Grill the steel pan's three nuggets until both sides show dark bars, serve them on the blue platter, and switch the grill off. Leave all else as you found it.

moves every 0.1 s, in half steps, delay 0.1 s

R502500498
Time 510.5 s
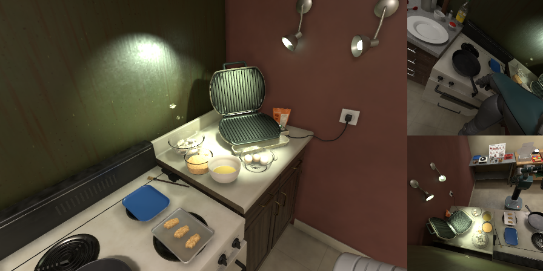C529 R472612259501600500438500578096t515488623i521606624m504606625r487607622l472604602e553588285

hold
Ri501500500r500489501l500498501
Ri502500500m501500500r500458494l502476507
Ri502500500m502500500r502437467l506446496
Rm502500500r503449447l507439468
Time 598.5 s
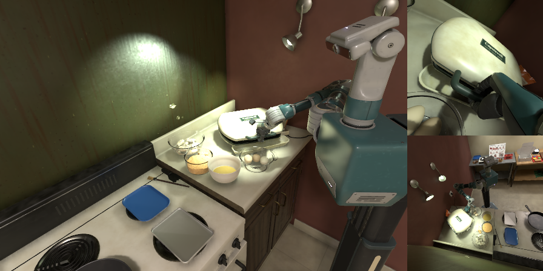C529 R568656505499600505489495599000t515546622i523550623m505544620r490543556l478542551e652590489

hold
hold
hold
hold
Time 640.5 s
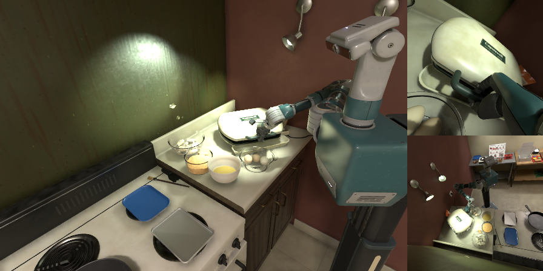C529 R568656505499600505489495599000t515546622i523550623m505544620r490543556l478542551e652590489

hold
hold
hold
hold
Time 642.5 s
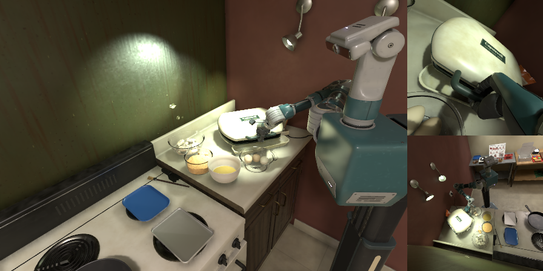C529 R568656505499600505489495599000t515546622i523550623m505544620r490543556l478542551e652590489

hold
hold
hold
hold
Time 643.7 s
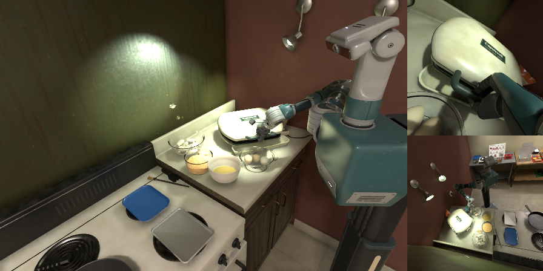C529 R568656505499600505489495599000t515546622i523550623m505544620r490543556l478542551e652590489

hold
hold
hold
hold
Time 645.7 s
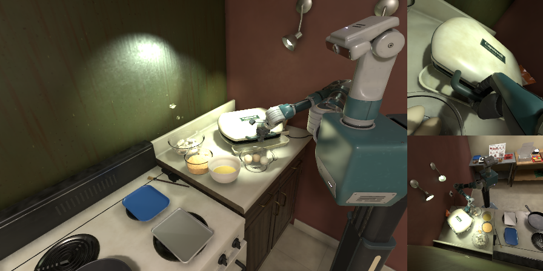C529 R568656505499600505489495599000t515546622i523550623m505544620r490543556l478542551e652590489

hold
hold
hold
hold
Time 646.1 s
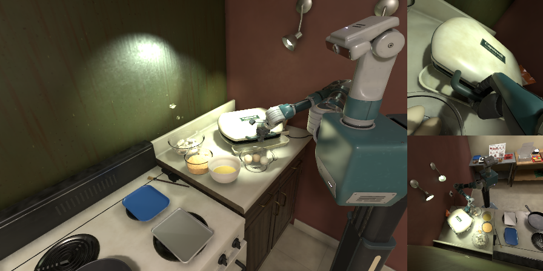C529 R568656505499600505489495599000t515546622i523550623m505544620r490543556l478542551e652590489

hold
hold
hold
hold
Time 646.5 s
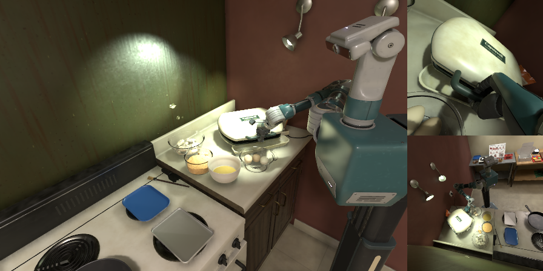C529 R568656505499600505489495599000t515546622i523550623m505544620r490543556l478542551e652590489

hold
hold
hold
hold
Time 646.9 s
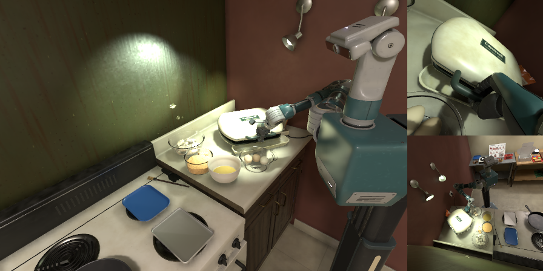C529 R568656505499600505489495599000t515546622i523550623m505544620r490543556l478542551e652590489

hold
hold
hold
hold
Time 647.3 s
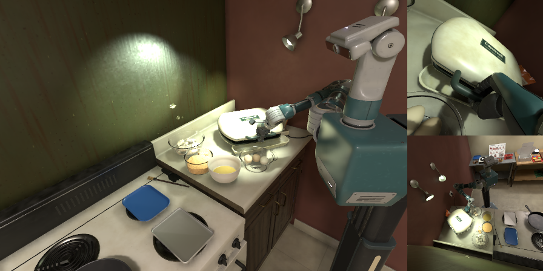C529 R568656505499600505489495599000t515546622i523550623m505544620r490543556l478542551e652590489

hold
hold
hold
hold
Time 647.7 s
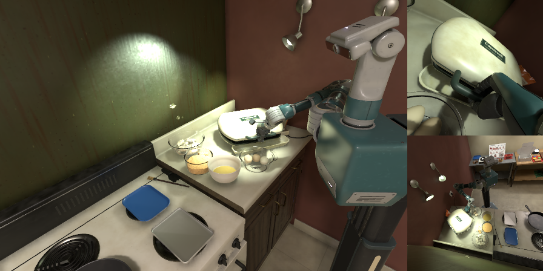C529 R568656505499600505489495599000t515546622i523550623m505544620r490543556l478542551e652590489

hold
hold
hold
hold
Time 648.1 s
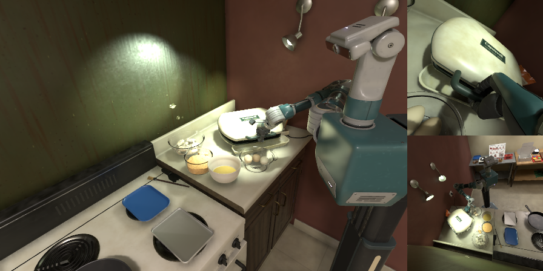C529 R568656505499600505489495599000t515546622i523550623m505544620r490543556l478542551e652590489

hold
hold
hold
hold
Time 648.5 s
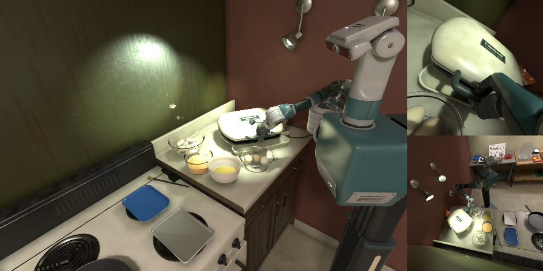C529 R568656505499600505489495599000t515546622i523550623m505544620r490543556l478542551e652590489

hold
hold
hold
hold
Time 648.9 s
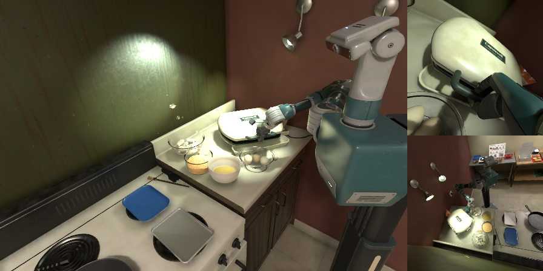C529 R568656505499600505489495599000t515546622i523550623m505544620r490543556l478542551e652590489

hold
hold
hold
hold
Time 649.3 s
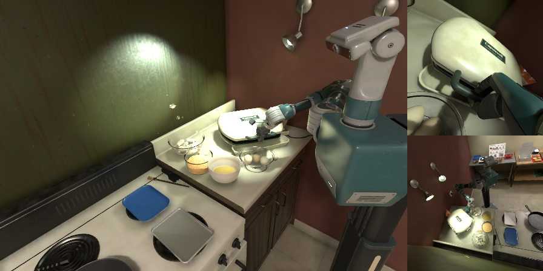C529 R568656505499600505489495599000t515546622i523550623m505544620r490543556l478542551e652590489

hold
hold
hold
hold
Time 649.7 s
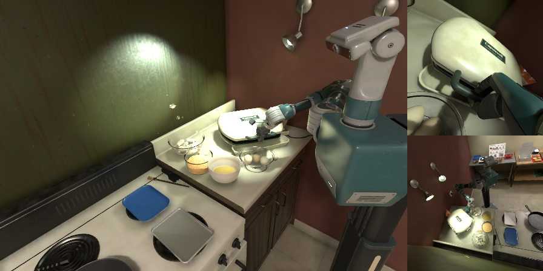C529 R568656505499600505489495599000t515546622i523550623m505544620r490543556l478542551e652590489

hold
hold
hold
hold
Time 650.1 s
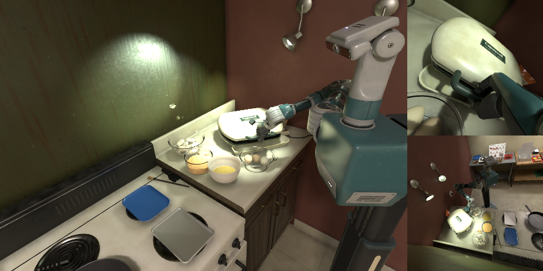C529 R568656505499600505489495599000t515546622i523550623m505544620r490543556l478542551e652590489

hold
hold
hold
hold
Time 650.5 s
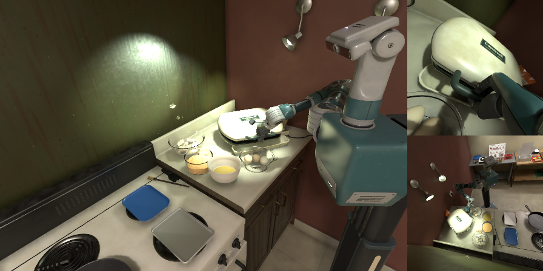C529 R568656505499600505489495599000t515546622i523550623m505544620r490543556l478542551e652590489

hold
hold
hold
hold
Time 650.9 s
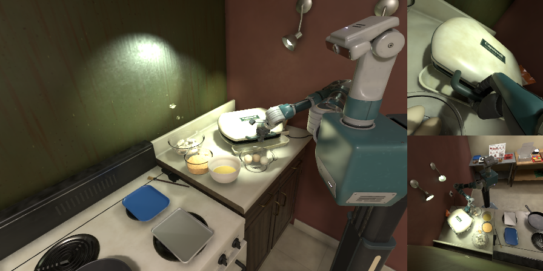C529 R568656505499600505489495599000t515546622i523550623m505544620r490543556l478542551e652590489

hold
hold
hold
hold
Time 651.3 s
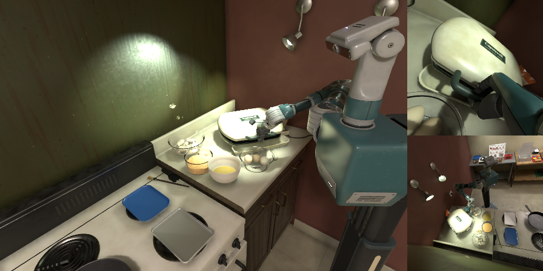C529 R568656505499600505489495599000t515546622i523550623m505544620r490543556l478542551e652590489

hold
hold
hold
hold
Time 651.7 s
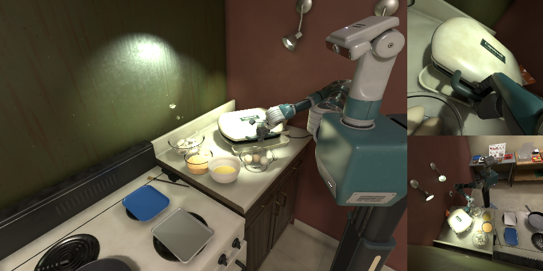C529 R568656505499600505489495599000t515546622i523550623m505544620r490543556l478542551e652590489

hold
hold
hold
hold
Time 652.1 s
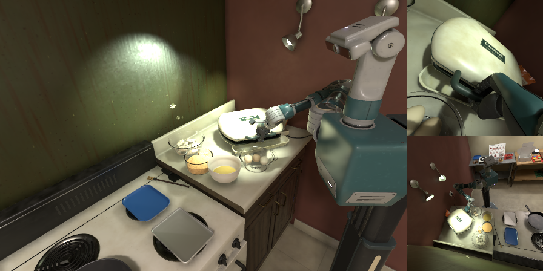C529 R568656505499600505489495599000t515546622i523550623m505544620r490543556l478542551e652590489

hold
hold
hold
hold
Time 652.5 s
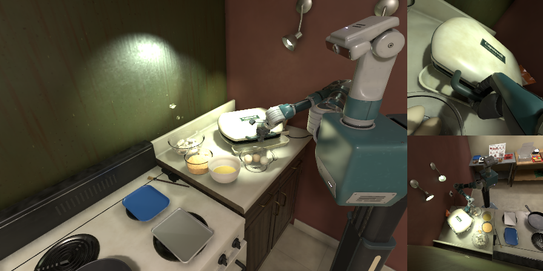C529 R568656505499600505489495599000t515546622i523550623m505544620r490543556l478542551e652590489

Ri494477486
hold
hold
hold
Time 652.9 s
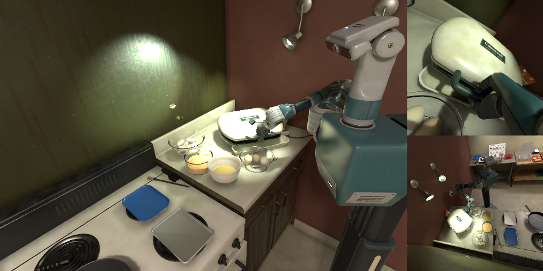C529 R568656505499600505489495599000t515546622i523550623m505544620r490543556l478542551e652590489

hold
hold
hold
hold
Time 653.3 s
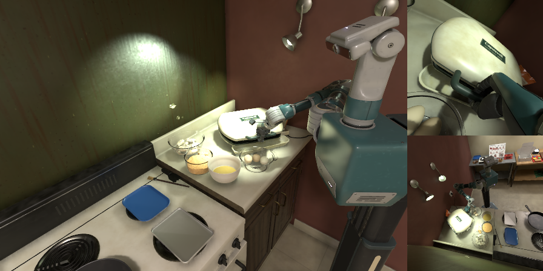C529 R568656505499600505489495599000t515546622i523550623m505544620r490543556l478542551e652590489

hold
hold
hold
hold
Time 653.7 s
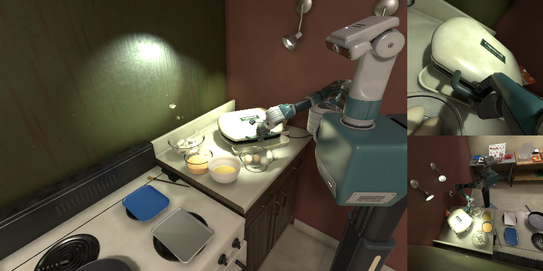C529 R568656505499600505489495599000t515546622i523550623m505544620r490543556l478542551e652590489

hold
hold
hold
hold
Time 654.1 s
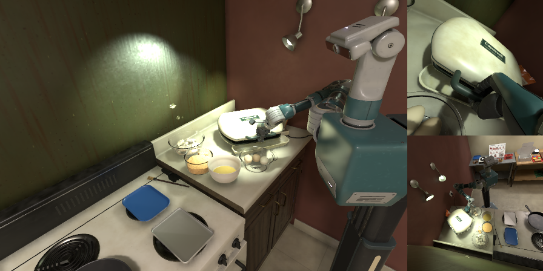C529 R568656505499600505489495599000t515546622i523550623m505544620r490543556l478542551e652590489

hold
hold
hold
hold
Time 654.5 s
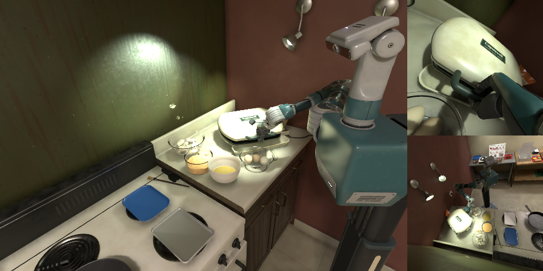C529 R568656505499600505489495599000t515546622i523550623m505544620r490543556l478542551e652590489

hold
hold
hold
hold
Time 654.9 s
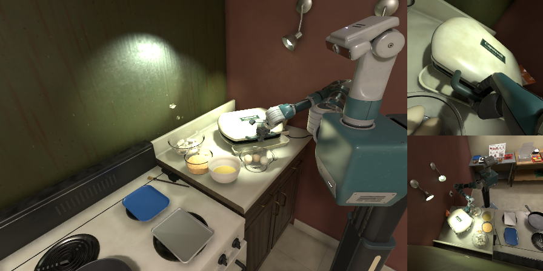C529 R568656505499600505489495599000t515546622i523550623m505544620r490543556l478542551e652590489

hold
hold
hold
hold
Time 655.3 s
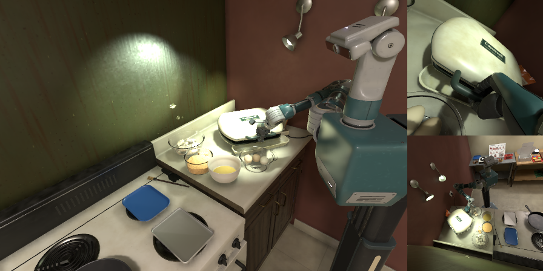C529 R568656505499600505489495599000t515546622i523550623m505544620r490543556l478542551e652590489

hold
hold
hold
hold
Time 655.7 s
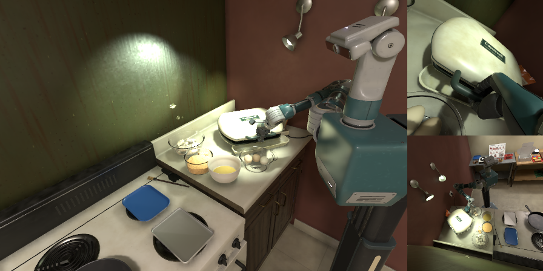C529 R568656505499600505489495599000t515546622i523550623m505544620r490543556l478542551e652590489

hold
hold
hold
hold
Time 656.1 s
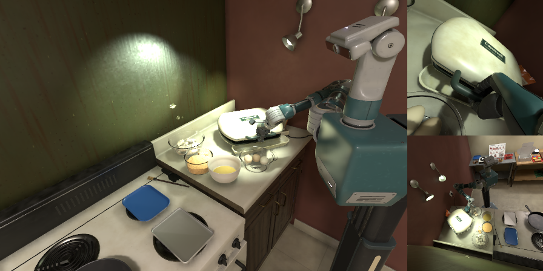C529 R568656505499600505489495599000t515546622i523550623m505544620r490543556l478542551e652590489

hold
hold
hold
hold
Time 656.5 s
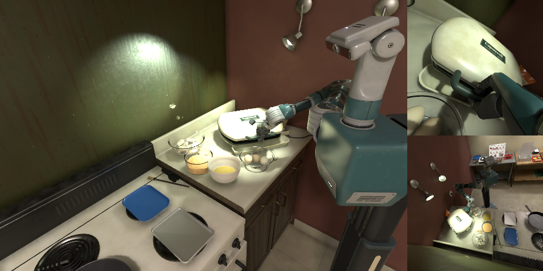C529 R568656505499600505489495599000t515546622i523550623m505544620r490543556l478542551e652590489

hold
hold
hold
hold
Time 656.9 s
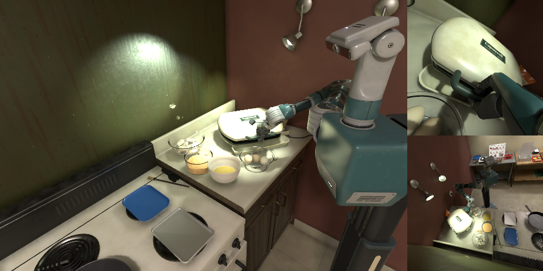C529 R568656505499600505489495599000t515546622i523550623m505544620r490543556l478542551e652590489

hold
hold
hold
hold
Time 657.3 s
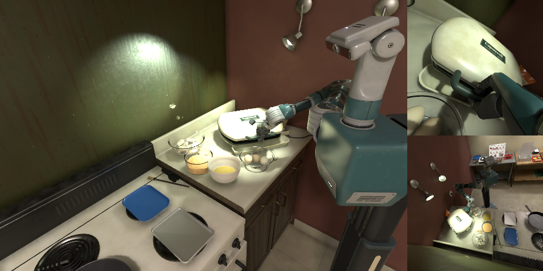C529 R568656505499600505489495599000t515546622i523550623m505544620r490543556l478542551e652590489

hold
hold
hold
hold
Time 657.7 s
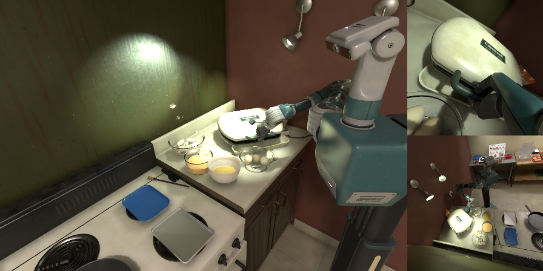C529 R568656505499600505489495599000t515546622i523550623m505544620r490543556l478542551e652590489

hold
hold
hold
hold
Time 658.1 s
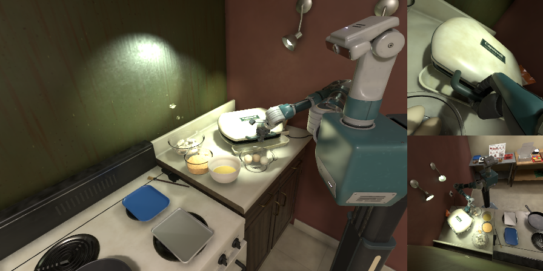C529 R568656505499600505489495599000t515546622i523550623m505544620r490543556l478542551e652590489

hold
hold
hold
hold
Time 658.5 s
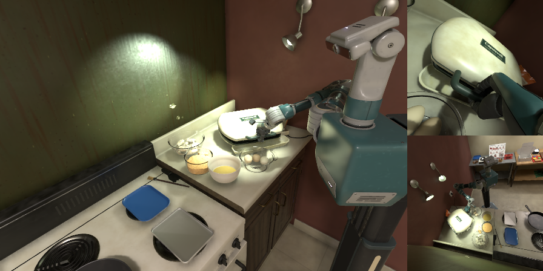C529 R568656505499600505489495599000t515546622i523550623m505544620r490543556l478542551e652590489

hold
hold
hold
hold
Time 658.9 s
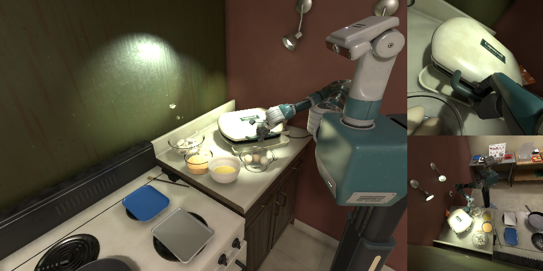C529 R568656505499600505489495599000t515546622i523550623m505544620r490543556l478542551e652590489

hold
hold
hold
hold
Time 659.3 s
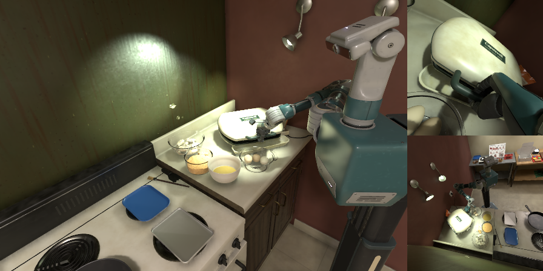C529 R568656505499600505489495599000t515546622i523550623m505544620r490543556l478542551e652590489

hold
hold
hold
hold
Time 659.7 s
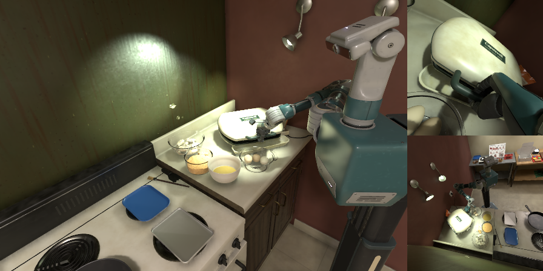C529 R568656505499600505489495599000t515546622i523550623m505544620r490543556l478542551e652590489

hold
hold
hold
hold
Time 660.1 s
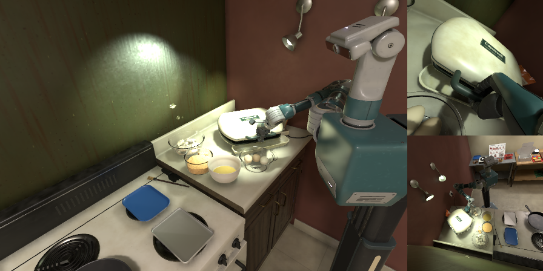C529 R568656505499600505489495599000t515546622i523550623m505544620r490543556l478542551e652590489

hold
hold
hold
hold
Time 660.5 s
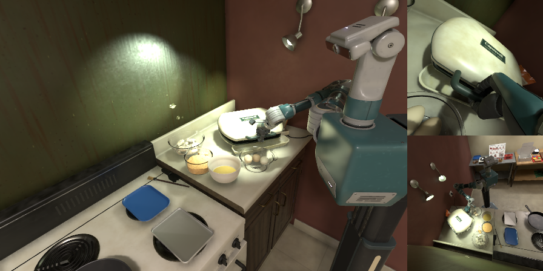C529 R568656505499600505489495599000t515546622i523550623m505544620r490543556l478542551e652590489

hold
hold
hold
hold
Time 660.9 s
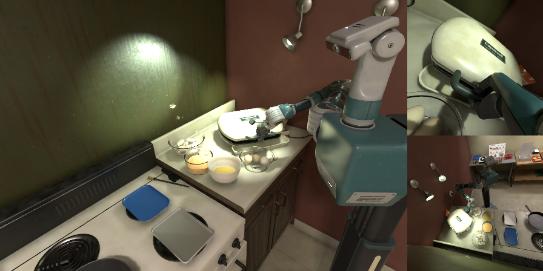C529 R568656505499600505489495599000t515546622i523550623m505544620r490543556l478542551e652590489

hold
hold
hold
hold
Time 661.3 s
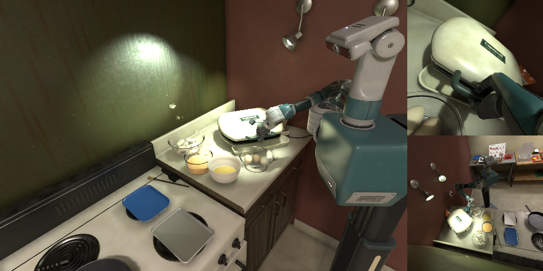C529 R568656505499600505489495599000t515546622i523550623m505544620r490543556l478542551e652590489

hold
hold
hold
hold
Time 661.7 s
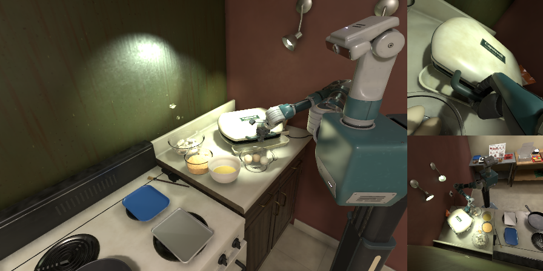C529 R568656505499600505489495599000t515546622i523550623m505544620r490543556l478542551e652590489

hold
hold
hold
hold
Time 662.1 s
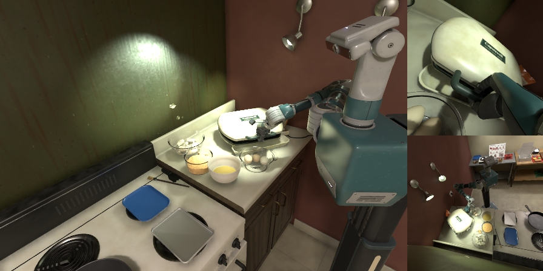C529 R568656505499600505489495599000t515546622i523550623m505544620r490543556l478542551e652590489

hold
hold
hold
hold
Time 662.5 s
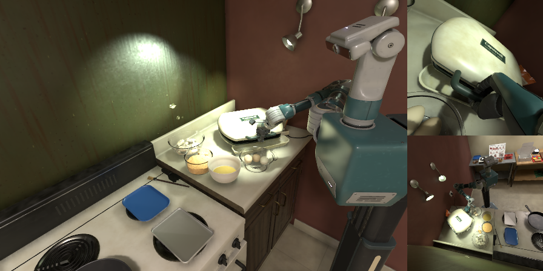C529 R568656505499600505489495599000t515546622i523550623m505544620r490543556l478542551e652590489

hold
hold
hold
hold
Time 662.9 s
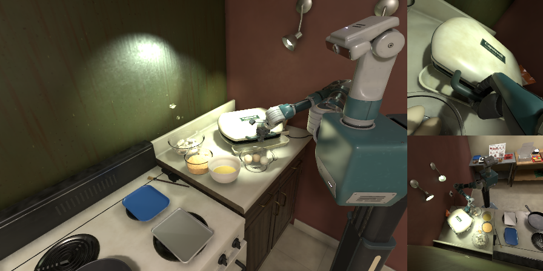C529 R568656505499600505489495599000t515546622i523550623m505544620r490543556l478542551e652590489

hold
hold
hold
hold
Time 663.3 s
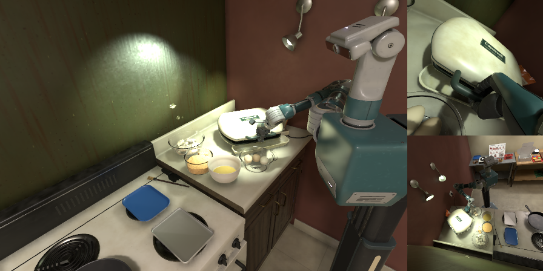C529 R568656505499600505489495599000t515546622i523550623m505544620r490543556l478542551e652590489

hold
hold
hold
hold
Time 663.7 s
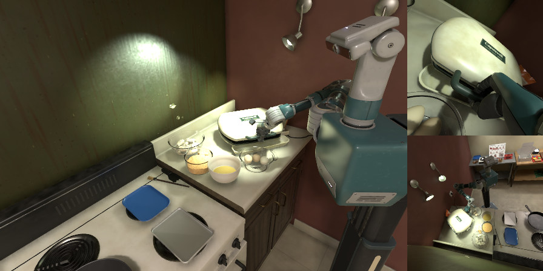C529 R568656505499600505489495599000t515546622i523550623m505544620r490543556l478542551e652590489

hold
hold
hold
hold
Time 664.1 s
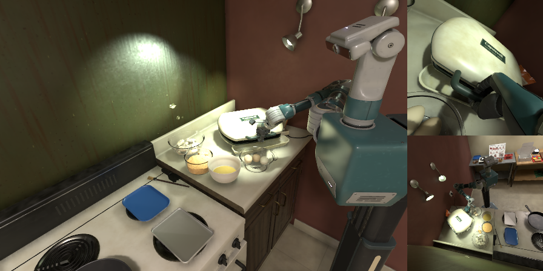C529 R568656505499600505489495599000t515546622i523550623m505544620r490543556l478542551e652590489

hold
hold
hold
hold
